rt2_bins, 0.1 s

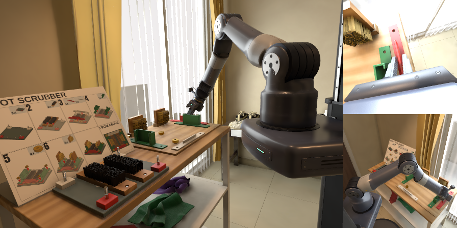R 275 -618 39, 44 -33 -83, -59 -80 0, 17. Base. Camera 417 587 314, -4 -98 -20, -100 5 -6

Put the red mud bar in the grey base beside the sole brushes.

0 128 128 128 128 128 128 255 128 128 128
